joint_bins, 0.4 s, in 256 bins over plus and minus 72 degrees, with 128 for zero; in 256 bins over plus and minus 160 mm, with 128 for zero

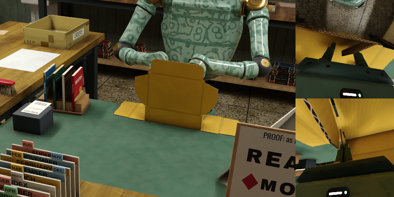R joints 29 25 -50 109 31 -96 84, 495 -133 53, 63 -1 -78, 2 100 0, 2. L joints 48 17 -67 96 86 -121 106, 409 53 29, 1 0 -100, 3 100 0, 56. Torso joints 359. Base. Camera 2110 259 839, -88 -22 -41, -26 96 5

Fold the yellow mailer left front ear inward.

128 127 129 128 130 126 128 7 127 131 128 132 111 136 121 140 128 128 128 128
